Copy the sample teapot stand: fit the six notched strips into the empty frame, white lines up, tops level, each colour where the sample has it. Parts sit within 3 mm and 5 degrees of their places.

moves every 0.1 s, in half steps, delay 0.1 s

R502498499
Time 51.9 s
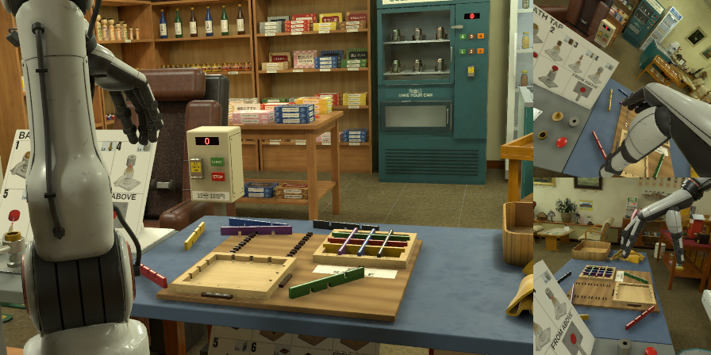C512 R422544564500600500546500589136t521485675i530648677m506649678r482650673l460647646e442478434

Ri499500500m500498500
Ri497500500m500473498r500485502l500497502
Ri494500500m501437479r501441491l502469509
Ri493500499m502424446r502417458l509424494
Rm503446440r503431425l510415454
Rm502479458r502470436l506447436
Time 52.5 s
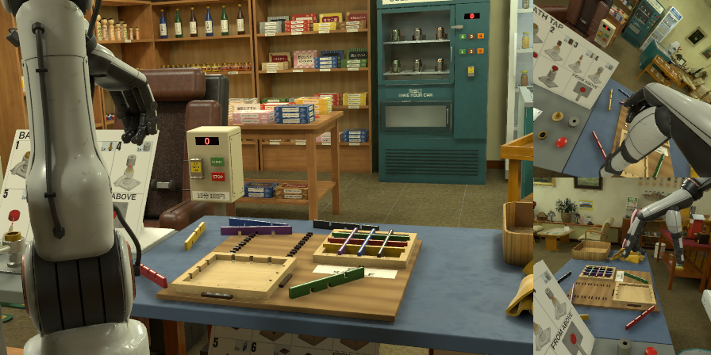C512 R422544565500600500546501589109t521484675i524647677m507583653r483587660l464607655e442478434

Rl501486452
Rm500499491r501500492l500500482
Rm500500494r501500497l501500496
Rl501500497 B505501500
B518503500
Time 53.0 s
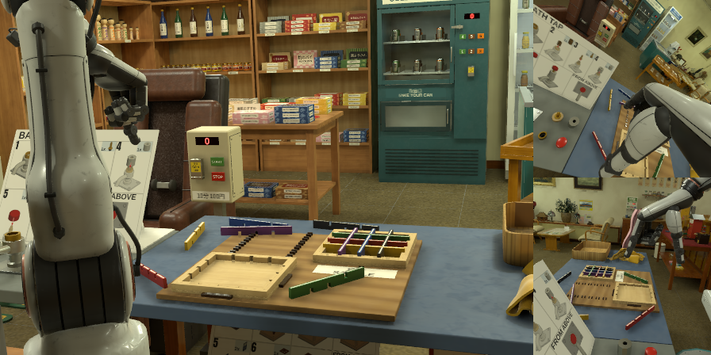C512 R422544565500600500546500589097t521484675i522643678m509562607r486557595l469553589e442478434

Rl501501498 B531504500
Rl501501498 B536505500
B530504500
B515502500
Rl500501499
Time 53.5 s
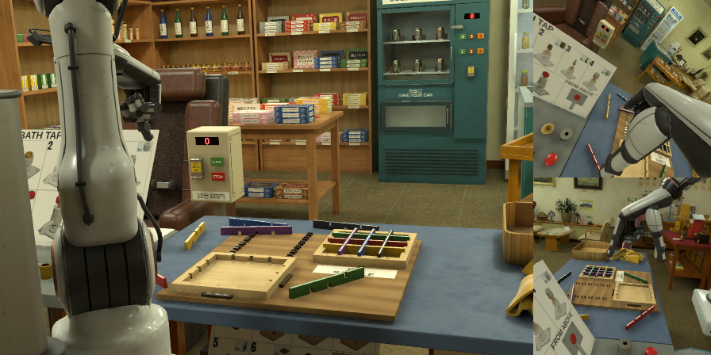C512 R426544577500600500546500589097t521484675i522643678m509562606r486557594l470555586e446478447

hold
hold
hold
R502500499
hold
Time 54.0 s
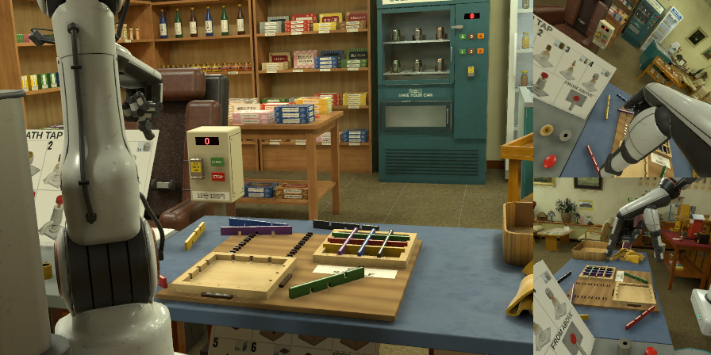C512 R427544579500600500546501589097t521484675i522643678m509562606r486557594l470556585e447478448

hold
R508510490502508499500t500505501i500497500
R513522480501516497500t500510501i500491500
R517534470501522494500t500514501i500492500
R523542465500528493500t500513500i500494498
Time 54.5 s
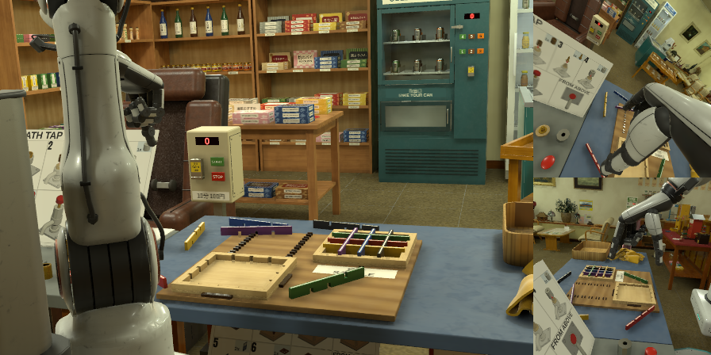C512 R428547576501600500553499585085t522492676i522635680m509562606r486557594l470556585e447478447

R529552456500536493500t500512500i500493499
R531560452499540491500t500512500i500489500
R533564451499540491500t500513500i500487500
R531562455499538491500t500512500i500488500
R526558462497532492500t500511500i500489500
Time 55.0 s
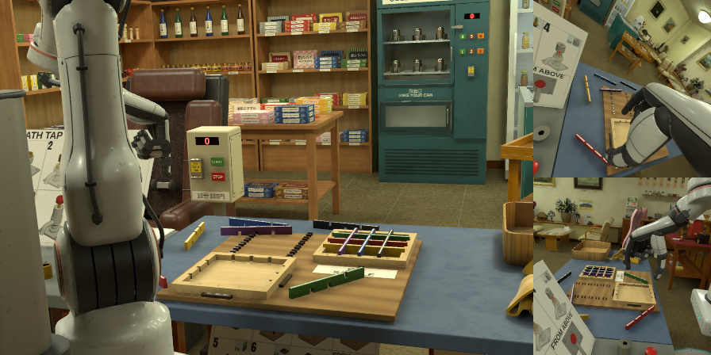C512 R436563564507600500578495562056t522513677i522619678m509562606r486557594l470556585e448478446

R518548472496524493500t500510500i500488500
R511534484495514496500t500510500i500488500
R508522490t500509500i500488500
R504510495499502498500t500509500i500488500
Rt500510500i500488500
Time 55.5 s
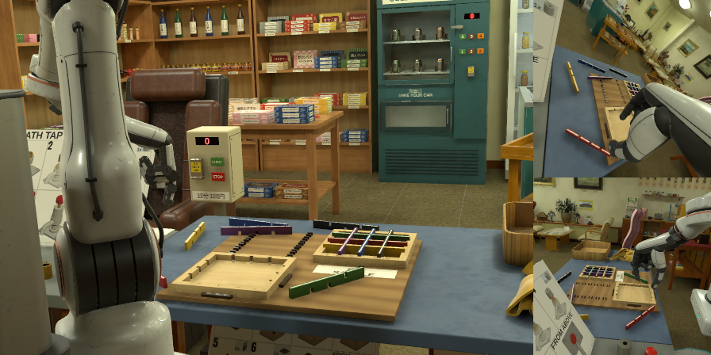C512 R440573559511599496587492549032t522528677i522601678m509562606r486557594l470556585e446478450

Rt500510500i500489500
Rt500510500i500494500
Rt500500499
Rt500504499i500493498m500500498r500500498l500500498
Rt500503500i500498500m500499500r499500500l500499500
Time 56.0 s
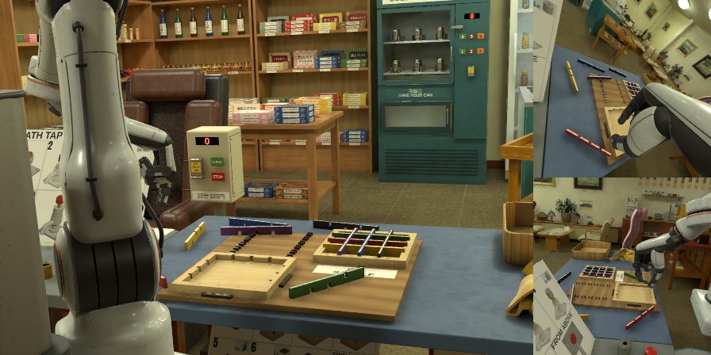C512 R440573559511599496587492549015t522539676i522589678m509562606r486557594l470556585e446478451

R503498498t500503501l500500501
Rt499503501m500500501r500500501l500500501
Rt500502499i500498499
Rt500502500i500501500
Rt500501500i499501500
R501502497
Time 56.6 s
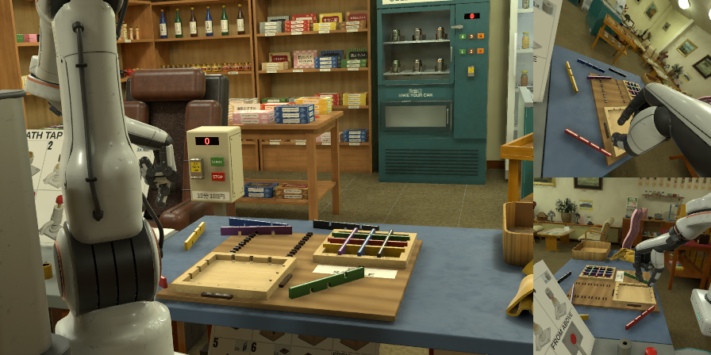C512 R440573559511599496587492549008t522545676i523587678m509562606r486557594l469555585e446478450

R501514497e500514500
R502528499e500532500
R502542499e500542500
R502550499e499542503
R502550499e499542503
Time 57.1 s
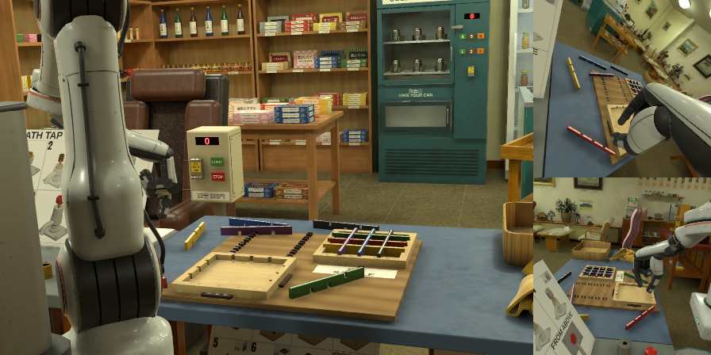C512 R440580559511599496587492549008t522545677i522587678m509562606r486557594l469555585e446484451

R502542499e500542500
R502538499e502542499
R502540499e500542500
R502540499e500540500
R502540499e500540500
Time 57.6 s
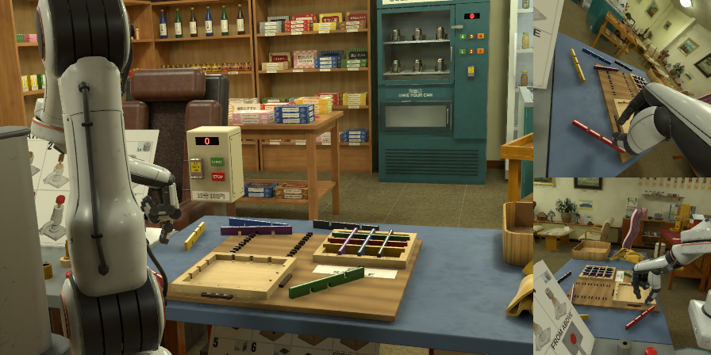C512 R440593559511599496587492549008t522545677i522587678m509562606r486557594l469555585e446495451

R502538499e502540499
R502530499e502540496
R501516497e503532493
hold
hold
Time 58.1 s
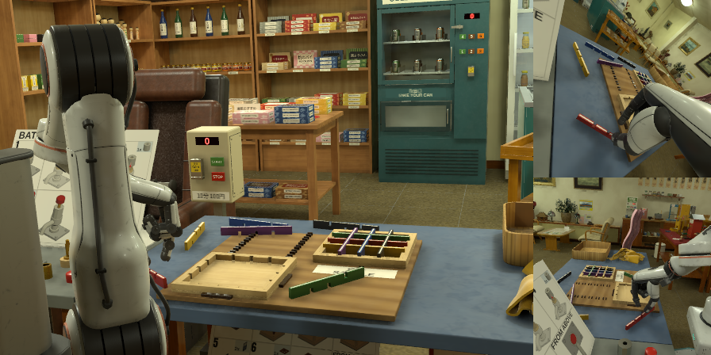C512 R440600559511599496587492549008t522545677i522587678m509562606r486557594l469555585e446506450

hold
R502502499
hold
R500502493
R498504482
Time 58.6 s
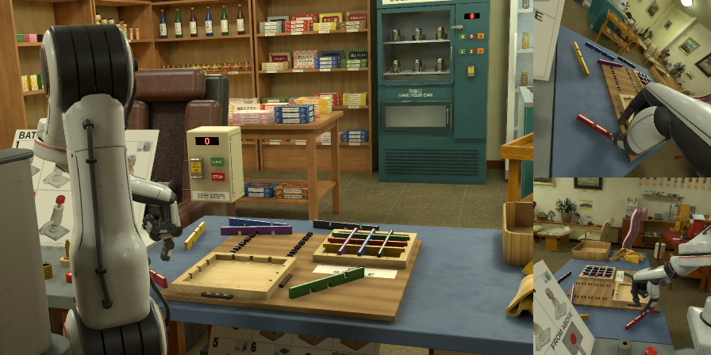C512 R440600559511599496587492549008t522545677i522587678m509562606r486557594l469555585e446506450

R497510481498498501500
R498518489
R501524497
R502524499
R502518499
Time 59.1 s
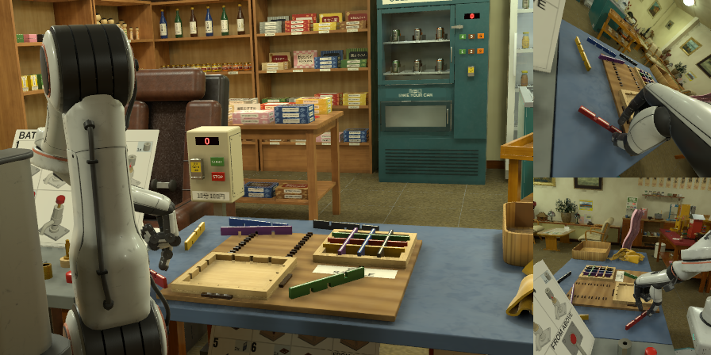C512 R439605556511599495586493550008t522545677i522587678m509562606r486557594l469555585e446506450

R502512499
R502506499
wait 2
Rt500503500i500497500
Rt500505500i501495500
Rt500505500
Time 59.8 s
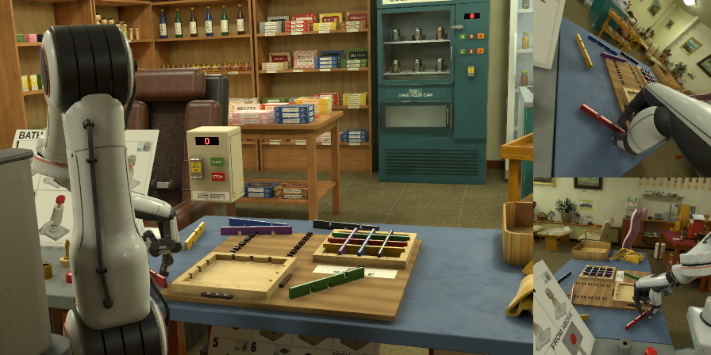C512 R439607556511599496586493550007t522546677i522587678m509562606r486557594l469555585e446506451

Rt500505500i501495500
Rt499504500i500495500
Rt499504500i500495500
Rt500505500i500495500
Rt500502499i500498499
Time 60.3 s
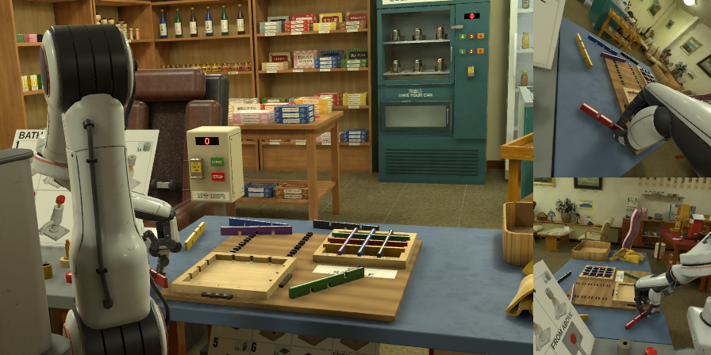C512 R439607556511599496586493550000t521553677i523579678m509562606r486557594l469555585e446506451

Rt501505498i501495498m500500497r500501498l501500498
Rt501506497i501494497m500499495r500500496l501501496
Ri501494498r500500496
Rm500500495r500500496l501501496
Rt501506499m500500495r500500496l501501497
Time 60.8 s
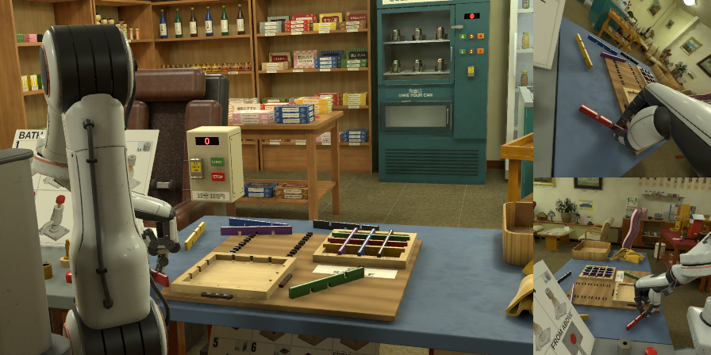C512 R439607556511599496586493550000t521554676i523578678m509561601r486557590l470556581e446506451

Rr500500496l500501497
Rm500500496r500501496l500501497
R501498497m500500496r500501496l500501497
R502486499
R502472499m500501497r499501498l500501498
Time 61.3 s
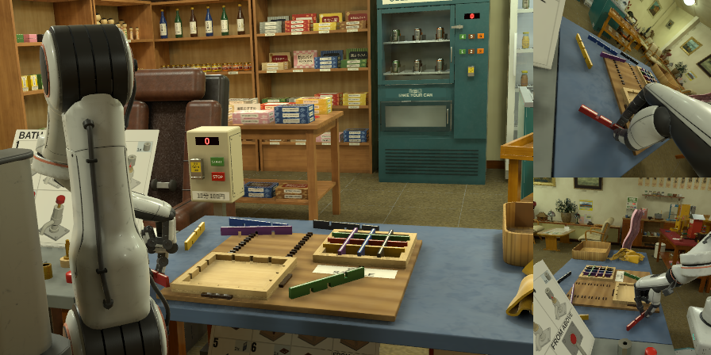C512 R439607556511599495586493550000t521554677i523578678m509562595r486558585l470558577e446506451

R502458499
R506448499501498502500m500501498r499502498
R532446499502488503500
R562452494500476504500
R589466491500468507500
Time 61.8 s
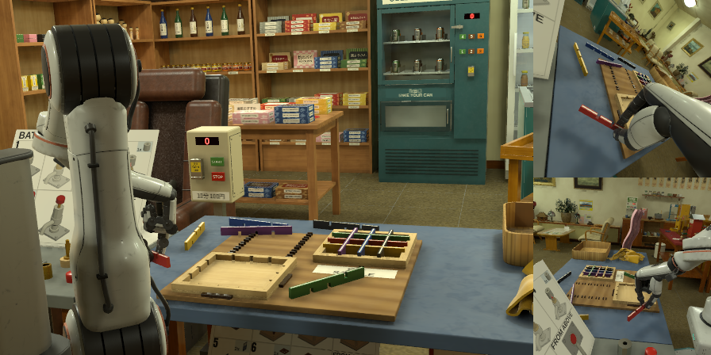C512 R441596556510599497585493553000t521554677i523578678m509563591r486560581l469559574e449506444

R598484490500464507500
R597496489500462507500
R591500490500464507500
R586502491501468506500
R578506493500472504500
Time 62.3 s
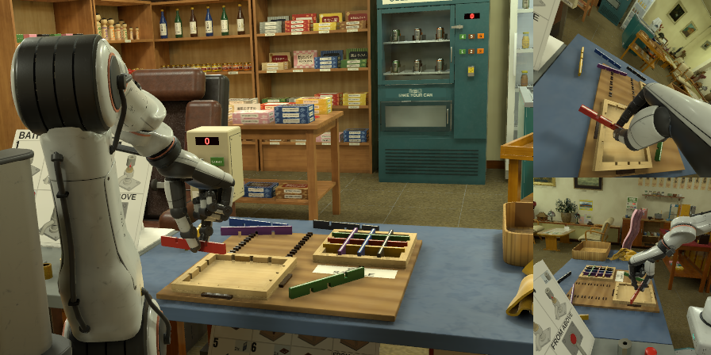C512 R466592554503600497562501578000t521554677i523578678m509563591r486560581l469559574e446509425

R571510493500474504500
R565518495502476503500
R556526495501480502500
R538532497501488502500
R519528497
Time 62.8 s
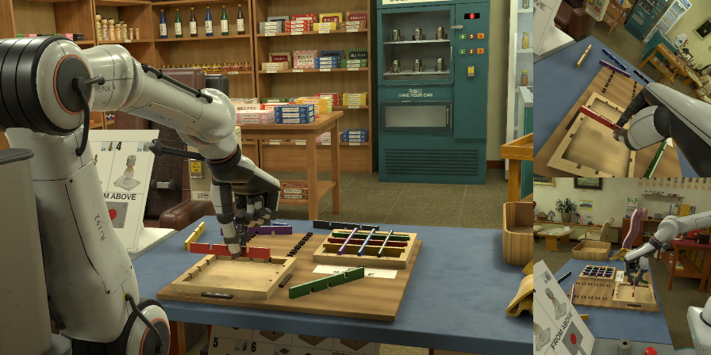C512 R484596553499600497541503591000t521554677i523578678m509563591r486560581l469559574e437509428

R505518497502500499500
hold
hold
hold
hold
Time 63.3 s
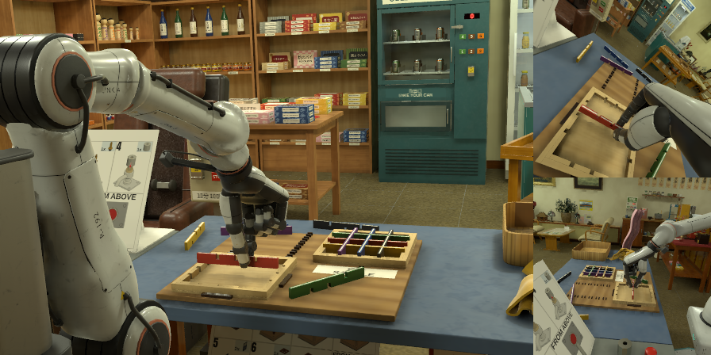C512 R486600552499600498539503592000t521554677i523578678m509563591r486560581l469559574e437508430

Rm499498499
hold
hold
Rm499498499
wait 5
R500502493500498500500
R499506487501496502500
R500508488
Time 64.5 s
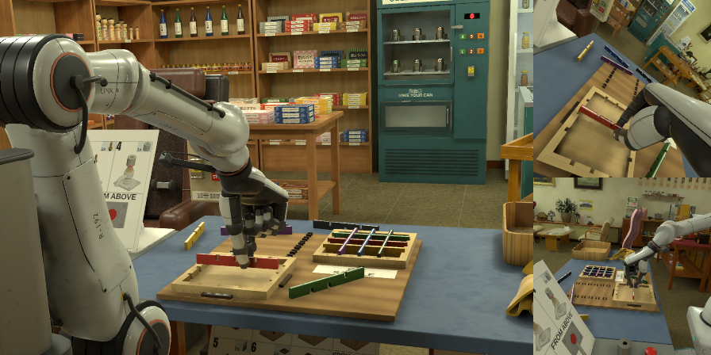C512 R486600552499600498538503592000t521554677i523578678m508560590r486560581l469559574e437508430

R500510493503498501500
R500506500
R499502503502500499500
R500504504502500499500
R501504502504500500500
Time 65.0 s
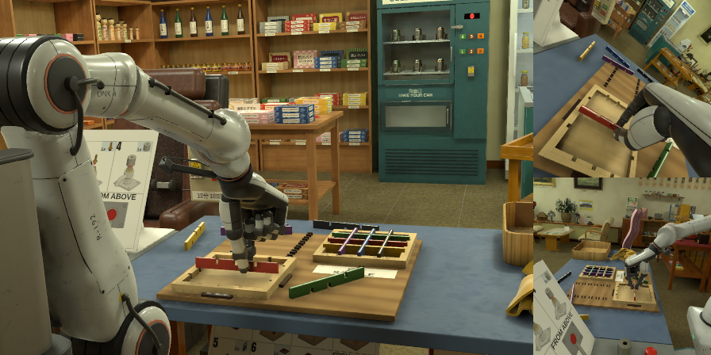C512 R486602551499600499537501593000t521554677i523578678m508560590r486560581l469559574e436509429

R500504496508500497500
R498502489511500495500
R500502493
R502502499
R501506502
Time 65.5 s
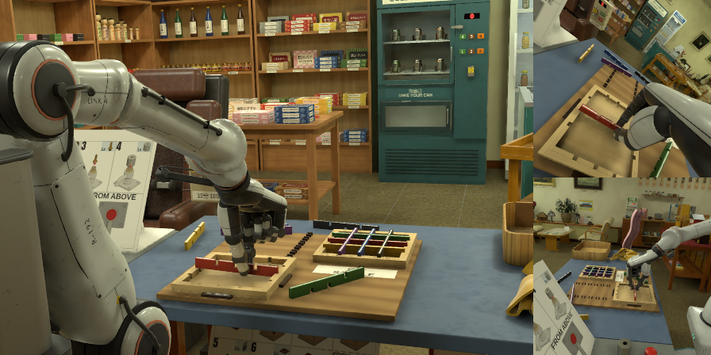C512 R486603550501600506537494593000t521554677i523578678m508560590r486560581l469559574e434510425

R500506500
R500506500
R500506500
hold
hold
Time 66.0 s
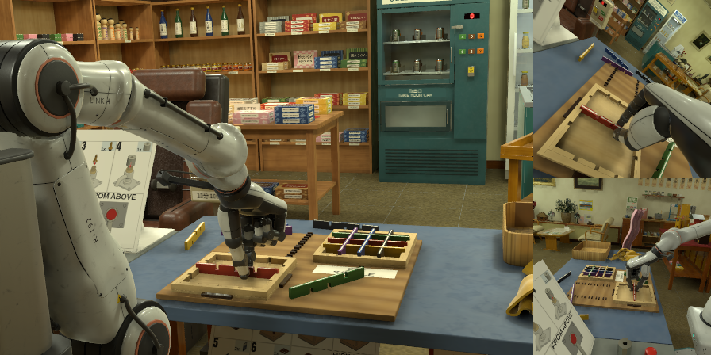C512 R486605551501600505537495593000t521554677i523578678m508560590r486560581l469559574e435510426

Rt501504499m500498500
hold
Rt501503499i501496499m500499500
R502502499t500501500i500499500m500501500
R502504499t500499500i500501500
hold
R499502498t500497500i500502500
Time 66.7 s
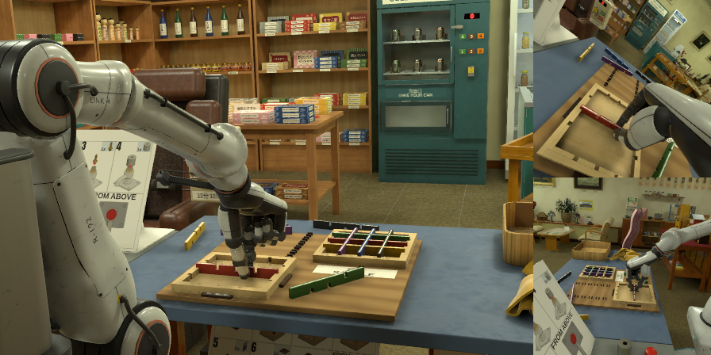C512 R486605551501600505537495593000t522553677i523579678m508559591r486560581l469559574e435510426

R499500498t500496500i500503500
R500496500t500493500i499506499m500500502r500499502l500499502
R502484499t500491501i498508500m501498504l501498505
R503470501t500494500m501502507r500498509l500499505
R508456509t500498500m501501506l501498506
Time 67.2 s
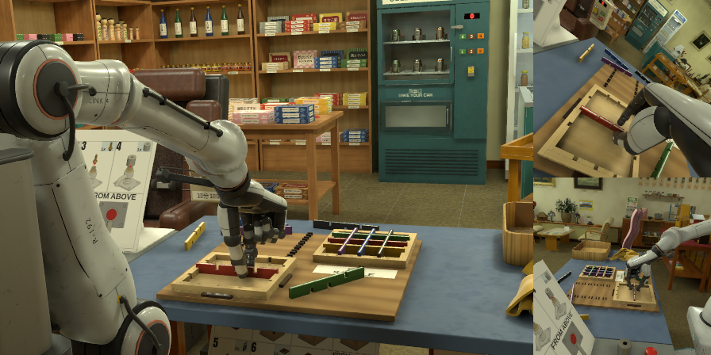C512 R486602550501600505537495593006t521545677i522586678m509558594r486559584l469557577e434510426

R517452523500502500500r500499506l501498505
R538462549t500501500i500499500m500502506r500500503l501498504
R557478575498504501500m499502506r500500503l500500502
R567490588m499502505
R568496590500504500500m500500503
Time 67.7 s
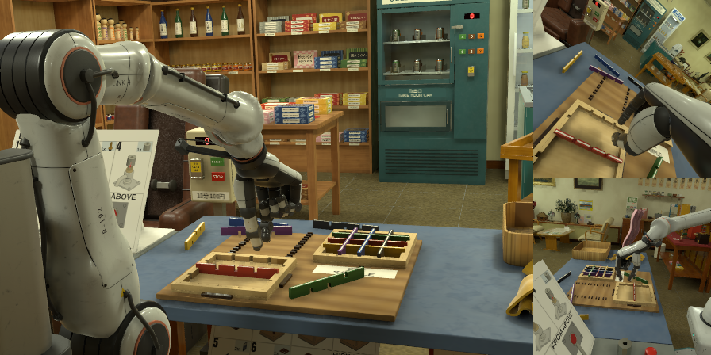C512 R495593563501600504539496592008t521545677i522588678m509562603r486557593l469555584e439507436

R571498590500504500500m500500502l501500501
R571500590500506500500
R572500592
R569500591502504496500
R569498591502504496500
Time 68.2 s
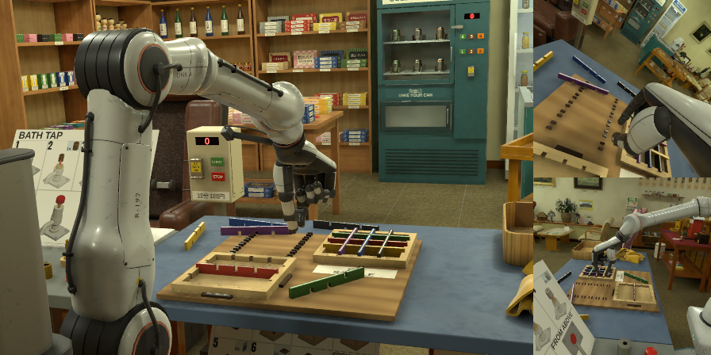C512 R514593588499600502542499591008t521545677i522588678m509562606r486557594l470556585e454507464

R568498590502506499500
R571498590502506499500
R569498591
R566500586503504498500
R562500579502506499500
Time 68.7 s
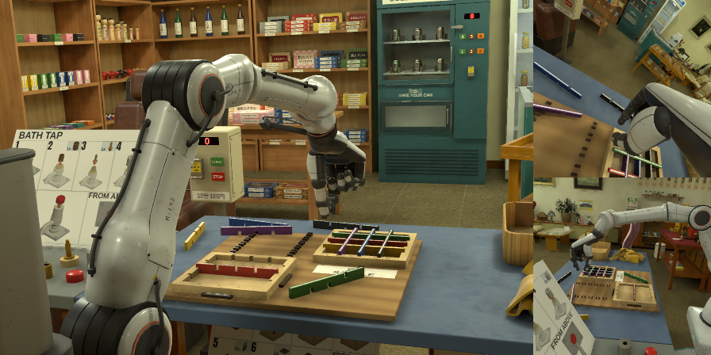C512 R533593612499600500545501589008t521545677i522588678m509562606r486557594l470556585e469518489

R557504573
R550510565502502496500
R547516560502504496500
R534528547
R524538530
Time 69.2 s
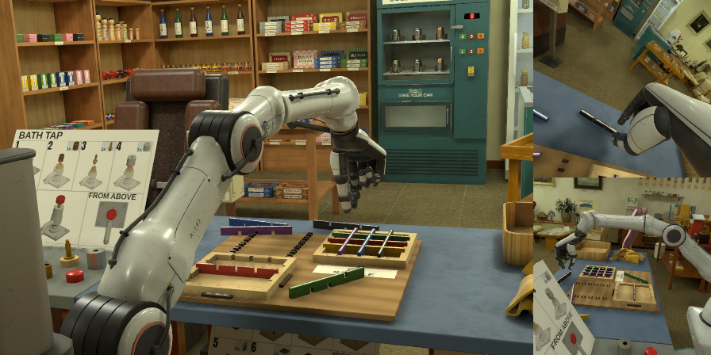C512 R547597631499600499549501587008t521545677i522588678m509562606r486557594l470556585e482539509

R512534516
R503520505
R500508500
R499502498
R501498497500500500500
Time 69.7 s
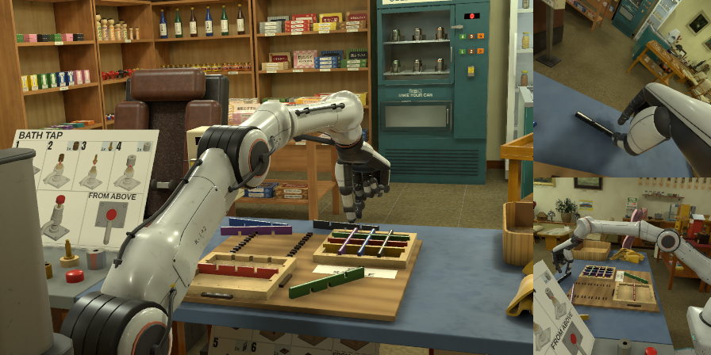C512 R549603634500600500549500587008t521545677i522588678m509562606r486557594l470556585e485546514

R499498498
hold
hold
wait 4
R498496497
hold
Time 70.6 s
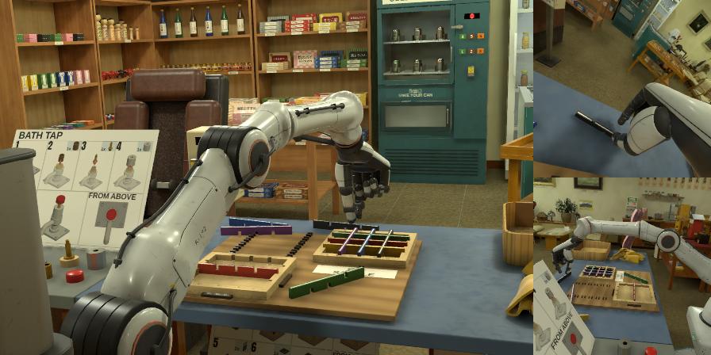C512 R549604634500600500549501587008t521545677i522588678m509562606r486557594l470556585e485546514

hold
hold
R495496492502498499500
R492496484503496498500
R493504485504498500500
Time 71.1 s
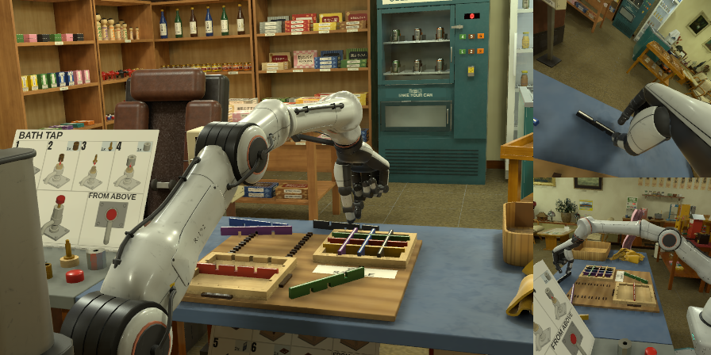C512 R548603633500600500548500588008t521545677i522588678m509562606r486557594l470556585e484544513

R496518493
R499526498
R499522498
R499514498
R499506498
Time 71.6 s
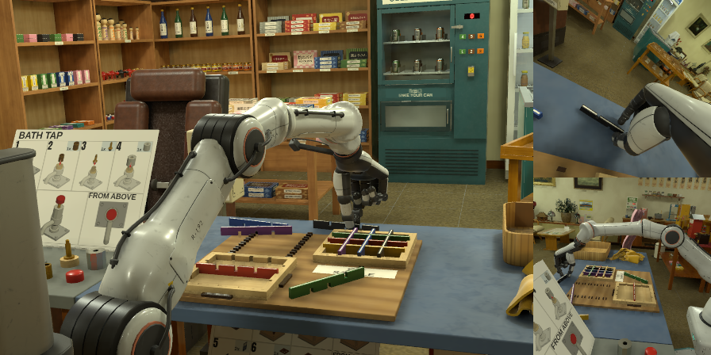C512 R548608632500600502547499588008t521545677i522588678m509562606r486557594l470556585e483541510

R499502498
hold
hold
Rt500502500i500496500
Rt500505500i501494500
Ri501494500
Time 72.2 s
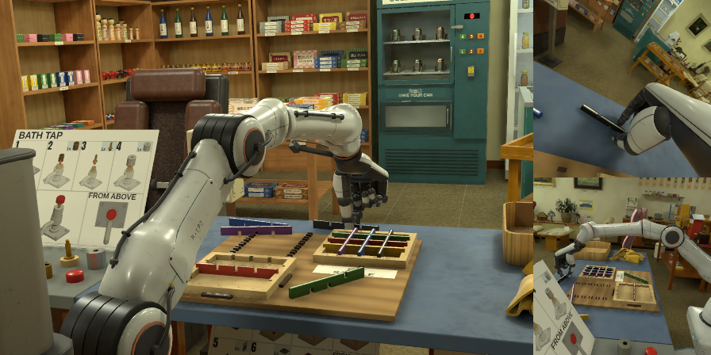C512 R548609632500600502547499588006t521546677i522586678m509562606r486557594l470556585e483541510

Rt500504500i501494500
Rt500504500i500494500
Rt500504500i500494500
Rt500504500i501494500
Rt500502499i501496498
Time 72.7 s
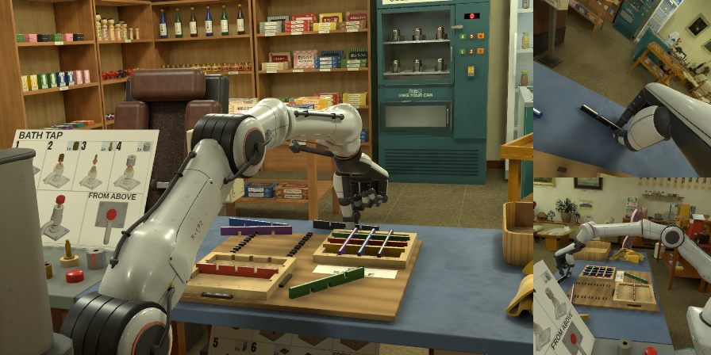C512 R548609632500600502547498588000t522552677i523578679m509562606r486557594l470556585e483541510

Rt500505498i501493497m500500497r500500497l500500497
Rt501507497m500499495r500500496l501500496
Rt501507498r500500496
Ri501493498m500500495r500500496l501501496
Rm500500495r500500496
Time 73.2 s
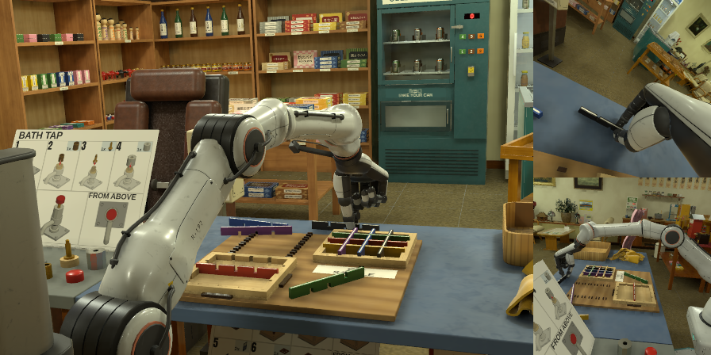C512 R548609632500600502547499588000t521552676i523576678m509561601r486557590l470556581e483541510

Rr500501496l501501497
Rm500500496r500501496l500501497
R499496498
R501484497m500501497r500501497l500501497
R501468497
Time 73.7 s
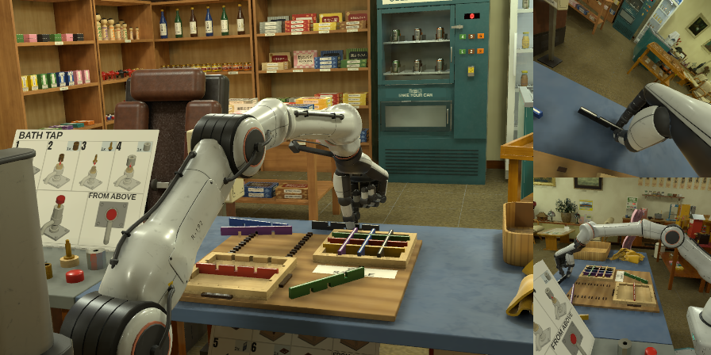C512 R547609632500600502547499588000t521552676i523576678m509562594r486558584l470558576e483541510

R501448497i501494498m500501497r499502498
R496440493500502500500
R482434471500512500500
R464440447497524499500
R452454431497532499500
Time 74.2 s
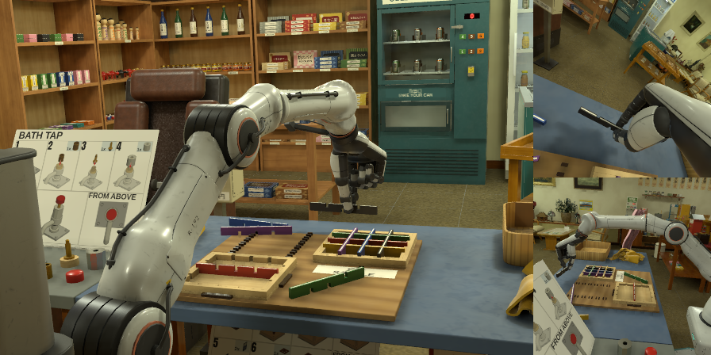C512 R546596629500600502551498586000t521552676i523576678m509563591r486559582l470558574e481536508

R448476421497538499500
R442490411497542499500
R435496404496544500500
R432498399496546500500
R433498398496548500500
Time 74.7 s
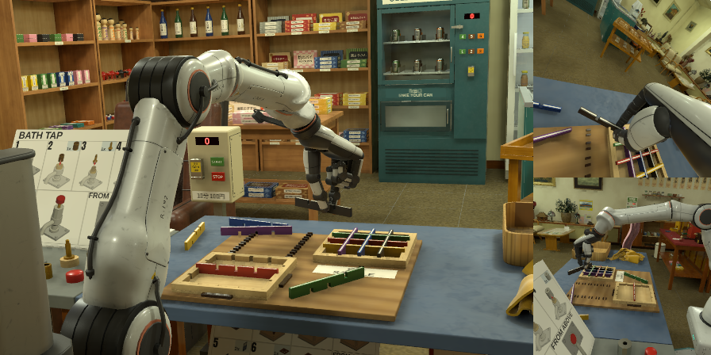C512 R531590608500600502578499562000t521552676i523576678m509563591r486560582l469558574e464517488

R433498398494548501500
R434500399495548503500
R433500398495548503500
R433498398492548503500
R434500399492548503500
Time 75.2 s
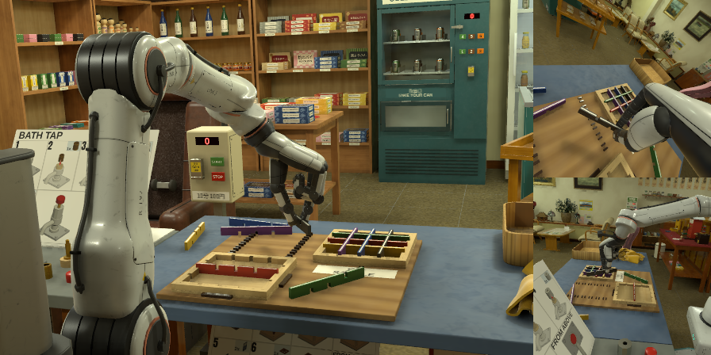C512 R511590578499600503599500517000t521552676i523576678m509563591r486560582l469558574e452508469

R437500400495548503500
R436504398495548503500
R435510397495548503500
R445522412495540503500
R460532436495530503500
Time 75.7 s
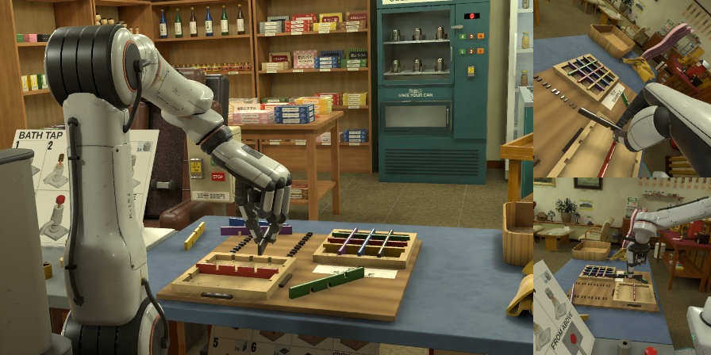C512 R495590554499600503597502477000t521552676i523576678m509563591r486560582l469558574e447506455

R478534464493518504500
R490528485
R498518497
hold
hold
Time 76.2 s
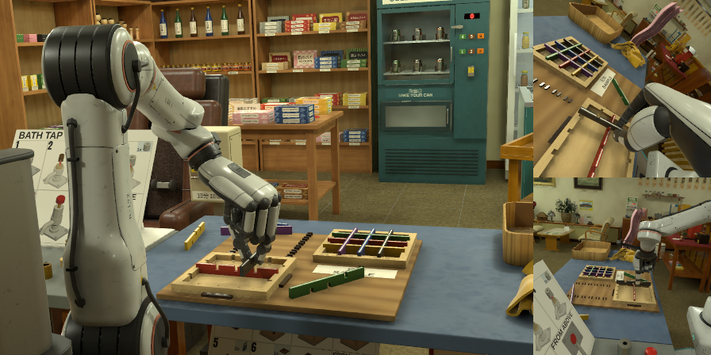C512 R489598545498600500593502462000t521552676i523576678m509563591r486560582l469558574e447506453

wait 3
R502500499
hold
hold
Rt502507498m500499500
Rm499498499
hold
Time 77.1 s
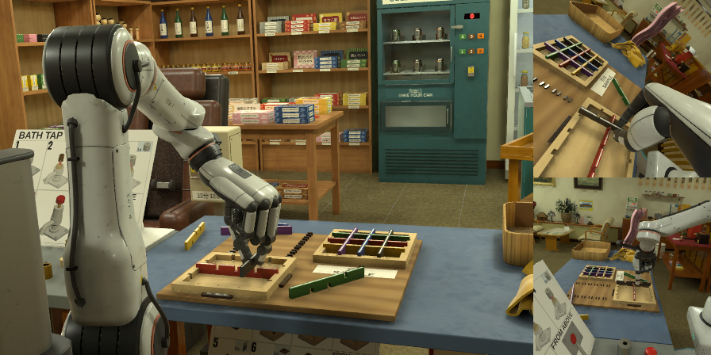C512 R489598545497600500593503462000t521552676i523576678m509563591r486560582l469558574e447506453

hold
Rm499498499
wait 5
R497510492505502504500
R494518487509502506500
R496518490
